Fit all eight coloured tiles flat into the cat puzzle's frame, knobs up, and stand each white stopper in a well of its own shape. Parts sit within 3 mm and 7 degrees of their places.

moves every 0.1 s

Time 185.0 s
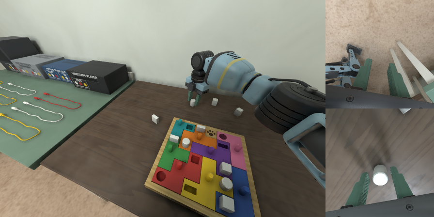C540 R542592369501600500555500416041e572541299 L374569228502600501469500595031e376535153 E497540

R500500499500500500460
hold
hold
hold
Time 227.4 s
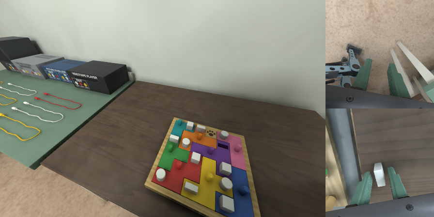C540 R657591261500600500401500517031e640537185 L374569228502600501469500595031e376536153 E497540

hold
hold
R500500500500500499469
hold
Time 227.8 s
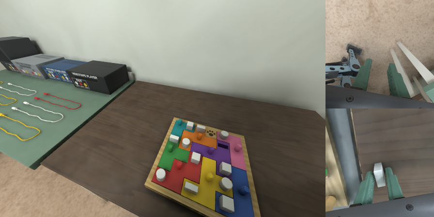C540 R657591261501600500401501517015e640537185 L374569228502600501469500595031e376536153 E497540

hold
hold
hold
hold
R499488500e500503500
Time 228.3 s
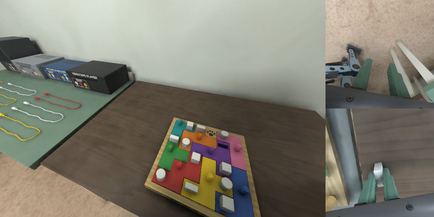C540 R657590260501600500402501517013e640537185 L374569228502600501469500595031e376535153 E497540

R496476501500499500500
R488470504499495500500
R479468508499491500500
R468473513500488500500
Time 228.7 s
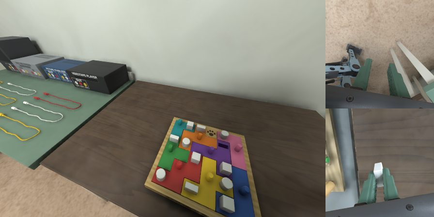C540 R650576263501600500400501508013e641536187 L374569228501600501469500595031e376535153 E497540

R458481516500485500500e505494517
R453489518499482501500
R453495518500482501500
R453499519500482501500
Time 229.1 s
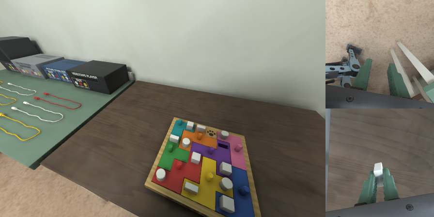C540 R630572271501600500402501482013e644535196 L374569228502600501469500595031e376535153 E497540

R453500519500482500500
R453500518500482500500
R453500518500482501500
R453500518500482501500
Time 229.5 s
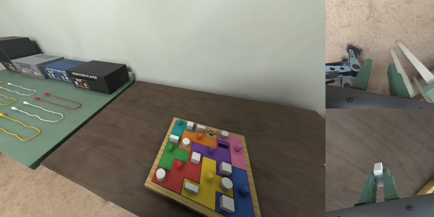C540 R609572280500600500411500455013e646538213 L374569228501600501469500595031e376535153 E497540

R453500518500482500500
R453500519501482500500
R454500519501482500500e490508555
R454500519500482500500e484505556
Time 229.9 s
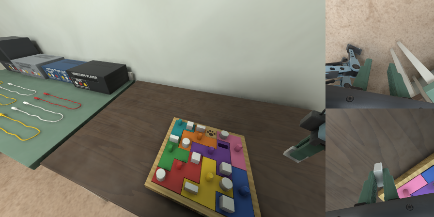C540 R588572288501600501426501432013e643542237 L374569228501600501469500595031e376535153 E497540

R453499519500482500500e479504556
R452500520500482500500e476505554
R453501520500483500500e474496548
R454503518500483500500e474490541
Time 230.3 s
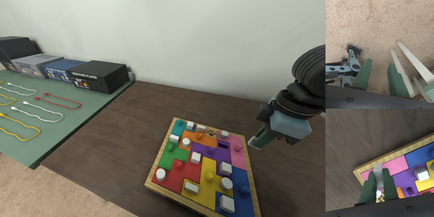C540 R567573297501600500447500415013e633543261 L374569228501600501469500595031e376535153 E497540

R457506517500484501500e473489535
R466512514500487501500e478496526
R476516510501491501500e484502517
R487518505501495501500
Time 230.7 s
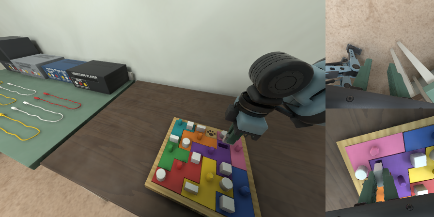C540 R553578303500600501463501407013e623541273 L374569228502600501469500595031e376536153 E497540

R496518502
R500512500500500500500
hold
hold
hold
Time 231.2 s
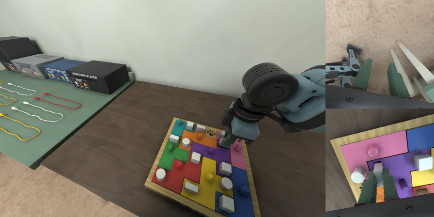C540 R553583303500600501463500407013e623543274 L374569228502600501469500595031e376535153 E497540

R500501500
R500502500
R500504500
R500507501
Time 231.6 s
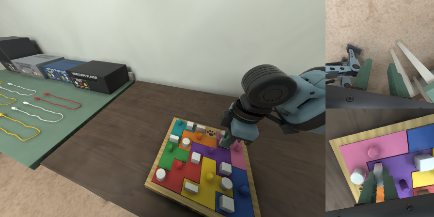C540 R553584303500600501463501407013e623544274 L374569228502600501469500595031e376535153 E497540

R500509500
R500509500
R500506500
hold
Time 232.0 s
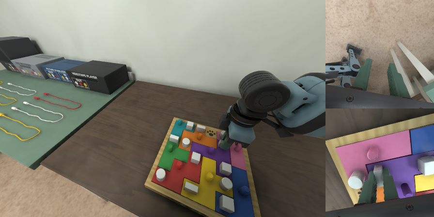C540 R553587303500600501463500407013e623545274 L374569228502600501469500595031e376535153 E497540

hold
hold
R500500500500500500518
hold
hold
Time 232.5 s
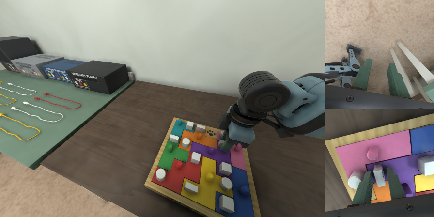C540 R553587303500600501463501407031e623545274 L374569228502600501469500595031e376535153 E497540

hold
R501494500
R501483500
R504472501
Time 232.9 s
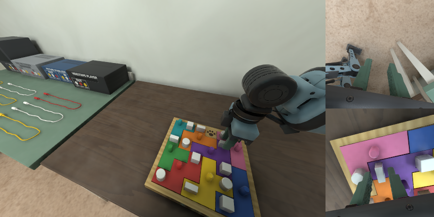C540 R553582303500600501463500407031e623544274 L374569228502600501469500595031e376535153 E497540

R508464502
R516464504e505479493
R524469507e511477486
R533477509499500500539e516485481
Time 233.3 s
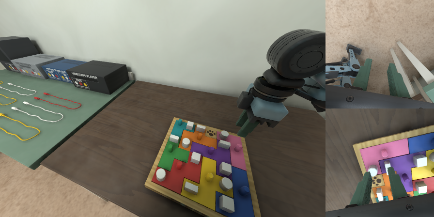C540 R562567305500600501464500407033e625536270 L374569228502600501469500595031e376535153 E497540

R541487511
R543495512
R539499511
R532500509
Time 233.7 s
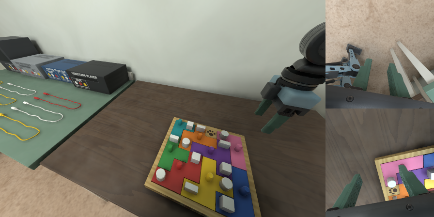C540 R579565310500600500464499407070e632536262 L374569228502600501469500595031e376535153 E497540

R524500507
R514500504
R506500502
hold
